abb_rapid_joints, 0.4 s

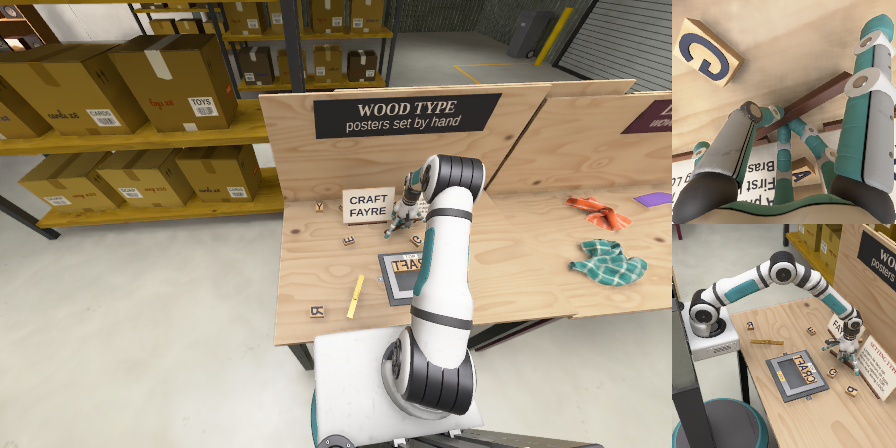R joints 19 54 81 0 45 -38, 652 -200 29, 0 0 -100, 94 33 0, 11, tips 0 -14 147, 106 -34 135, 8 11 146, -8 11 147, -107 -35 134. Torso joints 743. Base. Camera 20 177 835, 64 -7 -77, -11 -99 0
MoveAbsJ [18.8,53.6,80.8,0.3,45.4,-38.3], vmax, fine, tool0;
g_MoveTo 11.4;
Set_thumb [0.0,-13.7,146.9];
Set_index [106.1,-34.3,135.3];
Set_middle [8.1,11.2,146.3];
Set_ring [-7.8,11.1,146.7];
Set_little [-107.4,-34.7,134.2];
Set_torso [742.7];
Set_base [0.0,0.0,0.0];

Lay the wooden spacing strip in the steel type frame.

MoveAbsJ [19.5,46.1,87.6,0.3,46.1,-36.9], vmax, fine, tool0;
g_MoveTo 0.0;
Set_thumb [0.0,-8.7,143.8];
Set_index [103.9,-33.5,136.4];
Set_middle [6.4,7.7,144.6];
Set_ring [-6.0,7.4,144.8];
Set_little [-101.7,-33.3,138.4];
Set_base [-0.1,0.2,0.0];
